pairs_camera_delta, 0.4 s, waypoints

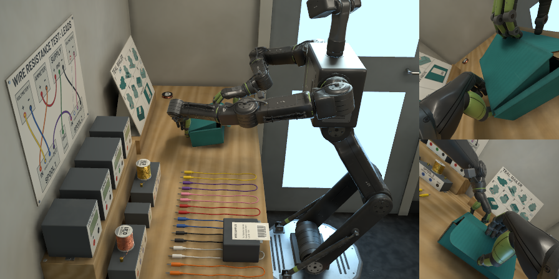R 51 -119 1958, -43 79 44, -90 -33 -29, 46, tips 12 -1 124, 21 59 119, 4 60 119, -12 71 122, -27 73 109. L -93 -34 1964, 8 78 62, -4 63 -78, 31, tips 14 -26 124, 16 -71 125, 4 -71 125, -13 -72 122, -28 -74 109. Base. Camera 1051, 0 -85 -53

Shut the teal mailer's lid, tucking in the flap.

R: position x=-12 y=+7 z=+7 rotation rx=+0.4 ry=+0.6 rz=+0.2 grip=-15 thumb thumb_x=+6 thumb_y=+50 thumb_z=-9 index index_x=+0 index_y=+2 index_z=+3 middle middle_x=+0 middle_y=+8 middle_z=+5 ring ring_x=+0 ring_y=+0 ring_z=+0 little little_x=+0 little_y=+0 little_z=+0 | L: position x=+11 y=-3 z=+4 rotation rx=+0.5 ry=+2.4 rz=+2.4 grip=-2 thumb thumb_x=+1 thumb_y=+0 thumb_z=+0 index index_x=+5 index_y=+2 index_z=+0 middle middle_x=+0 middle_y=+0 middle_z=+0 ring ring_x=+1 ring_y=+0 ring_z=-1 little little_x=+1 little_y=+0 little_z=+0 | base forward=+0 left=+0 turn_left=+0.0
